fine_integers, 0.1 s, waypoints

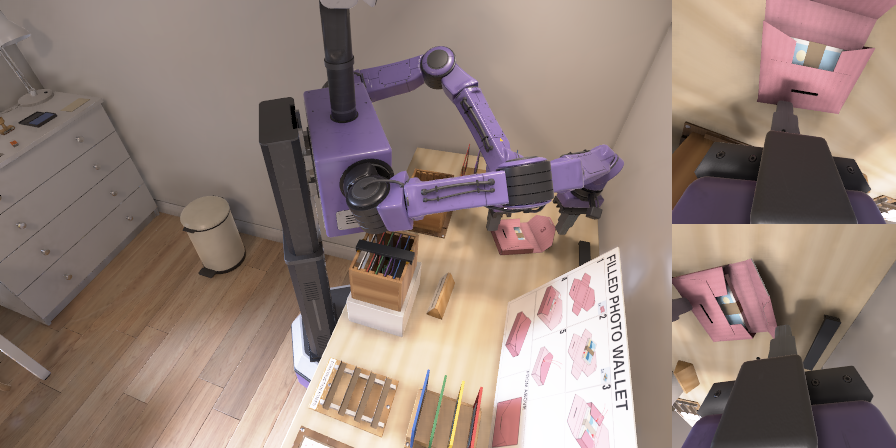R 591 -185 865, -13 0 -99, 98 -13 -13, 0. L 436 -108 835, 0 -4 -100, -13 -99 4, 0. Base. Camera -47 -869 1693, 3 71 -70, 99 -14 -9
59117,-18493,86499,-22957,-20086,1552,0,43564,-10845,83487,30945,-2032,91,0,0,0,0

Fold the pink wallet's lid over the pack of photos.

56493,-18075,85791,-22345,-19582,2386,43,43503,-10792,82714,30176,-1977,-135,22,-22,0,9
